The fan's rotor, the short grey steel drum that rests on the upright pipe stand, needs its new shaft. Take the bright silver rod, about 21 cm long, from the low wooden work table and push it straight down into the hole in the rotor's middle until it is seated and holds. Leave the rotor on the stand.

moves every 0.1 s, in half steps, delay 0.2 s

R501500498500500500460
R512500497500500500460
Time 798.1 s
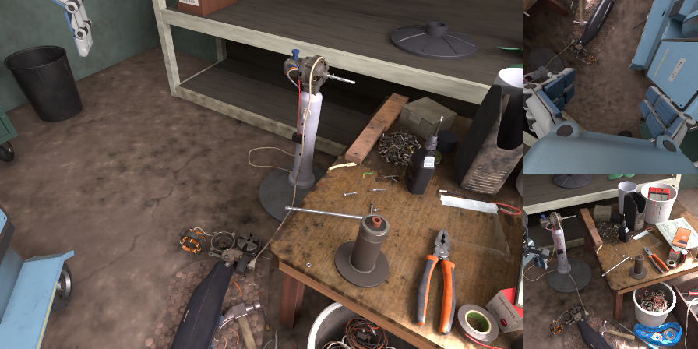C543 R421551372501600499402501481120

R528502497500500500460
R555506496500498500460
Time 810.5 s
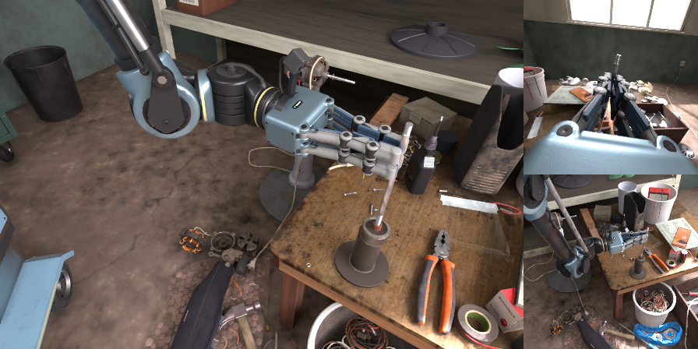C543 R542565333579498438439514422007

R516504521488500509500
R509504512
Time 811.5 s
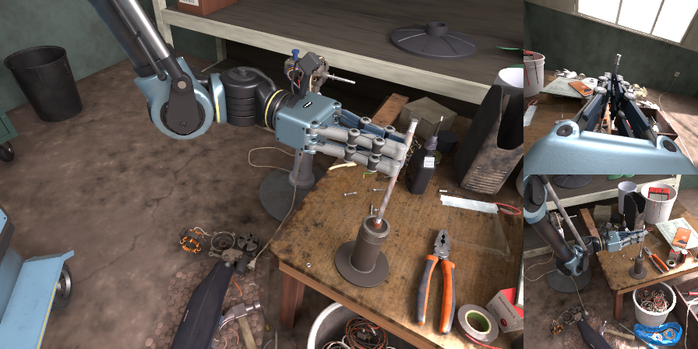C543 R545571338579498439439500421007

R500570500
R500564500
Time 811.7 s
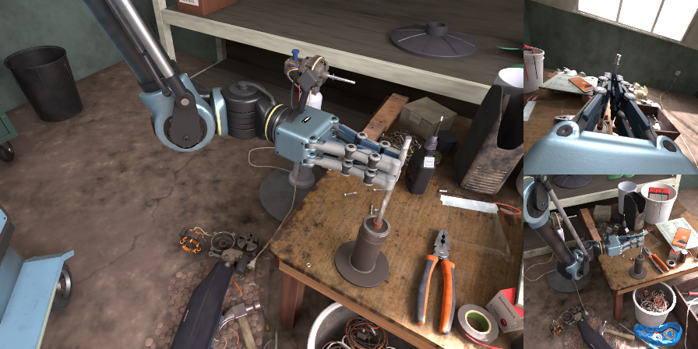C543 R545577338579498439439500421007

R500554500
R501546498
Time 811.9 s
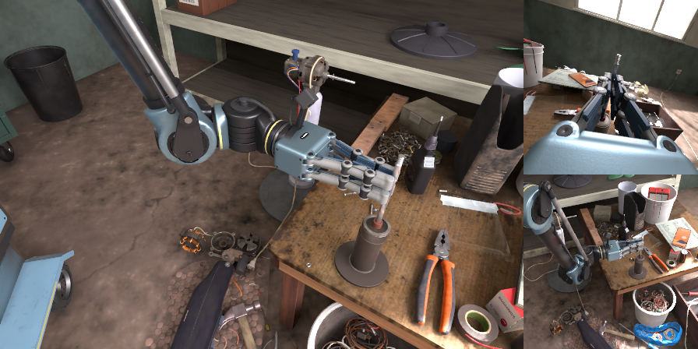C543 R545584338579498439439500421007

R501538498
R499530498
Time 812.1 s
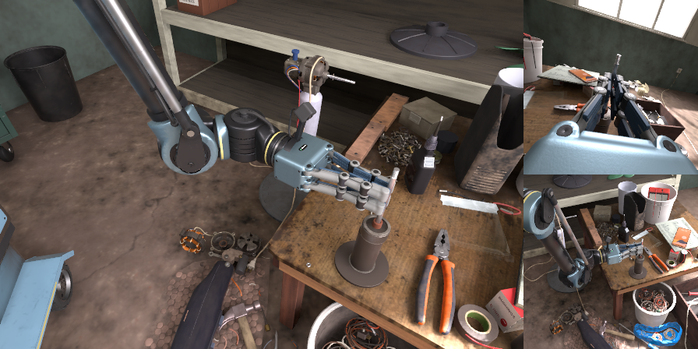C543 R545590338579497439439500421007

R500520500
R500514500
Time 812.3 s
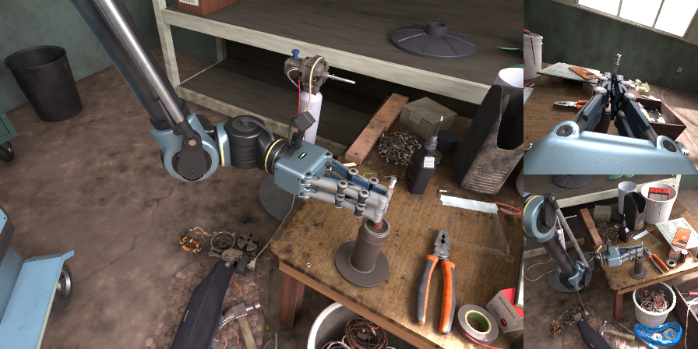C543 R545594338579498439439500421007

hold
hold
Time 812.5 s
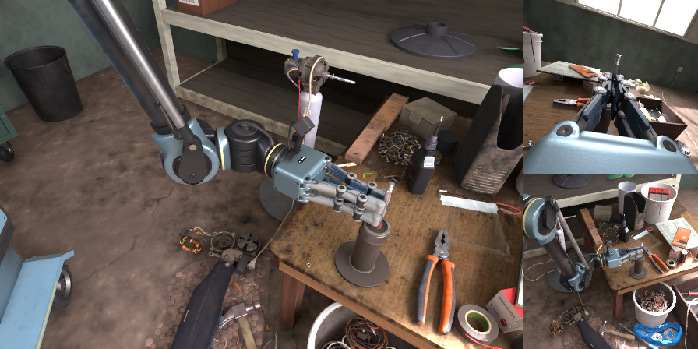C543 R545595338579498439439500421007

hold
R501504498501500502512
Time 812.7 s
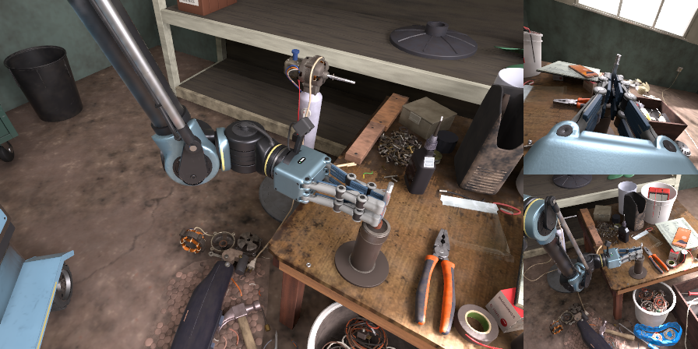C543 R545595338579497439439500421007

hold
hold
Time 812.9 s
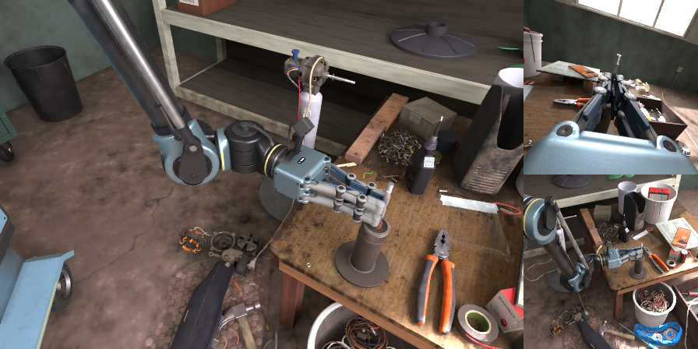C543 R545595338579497439439500421008

R500500500
R502492499
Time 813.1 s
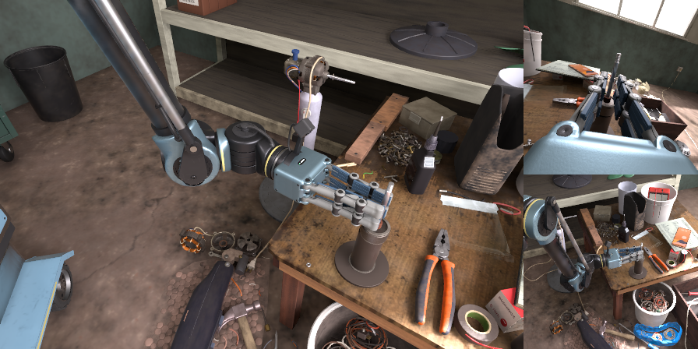C543 R545596338579498439439500421020

R503478497
R507454494
